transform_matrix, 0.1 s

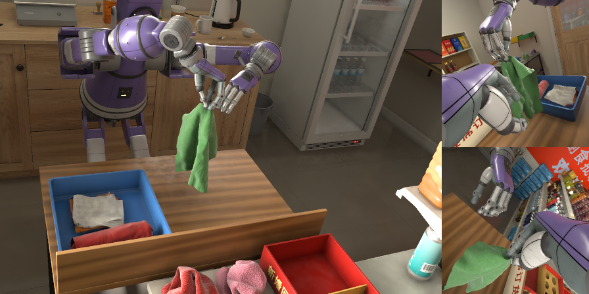R 600 92 363, 19 0 -98, 1 100 1, 0, tips 11 43 124, 23 50 126, 4 51 126, -12 47 121. L 491 198 292, 9 -47 -88, -72 58 -38, 34, tips 15 -22 125, 21 -71 125, 4 -71 125, -12 -72 122. Base. Camera 1634 -404 927, -75 41 -52, 39 91 16
right matrix: -0.982 0.008 0.189 0.600 0.009 1.000 0.003 0.092 -0.189 0.005 -0.982 0.363; gripper: 0.000; thumb: 0.011 0.043 0.124; index: 0.023 0.050 0.126; middle: 0.004 0.051 0.126; ring: -0.012 0.047 0.121
left matrix: -0.686 -0.722 0.090 0.491 -0.668 0.577 -0.470 0.198 0.288 -0.382 -0.878 0.292; gripper: 0.034; thumb: 0.015 -0.022 0.125; index: 0.021 -0.071 0.125; middle: 0.004 -0.071 0.125; ring: -0.012 -0.072 0.122
base: 0.000 0.000 0.000

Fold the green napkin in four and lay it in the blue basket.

right matrix: -0.982 0.008 0.187 0.600 0.008 1.000 0.003 0.091 -0.187 0.005 -0.982 0.363; thumb: 0.018 0.063 0.116; index: 0.020 0.036 0.120; middle: 0.004 0.044 0.123
left matrix: -0.598 -0.801 0.028 0.495 -0.677 0.486 -0.553 0.198 0.429 -0.350 -0.833 0.293; gripper: 0.033
